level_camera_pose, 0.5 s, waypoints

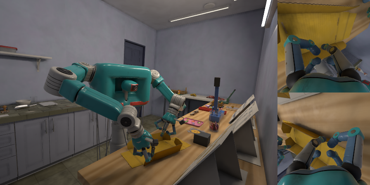R 70 337 532, 49 85 21, -87 47 12, 6, tips 0 0 123, 20 0 91, 0 19 91, -20 0 91. L 146 318 699, -42 87 -27, -14 -35 -92, 6, tips 0 0 123, 19 0 91, 0 -19 91, -19 0 91. Base. Camera 399, 1 13 99, 100 -5 0
R518584383549585521413547512006t500500500i500500500m500500500r500500500 L537580425458587473486465408006t500500500i500500500m500500500r500500500 B500500500

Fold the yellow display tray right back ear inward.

R516589381549585521413547512007t500499500
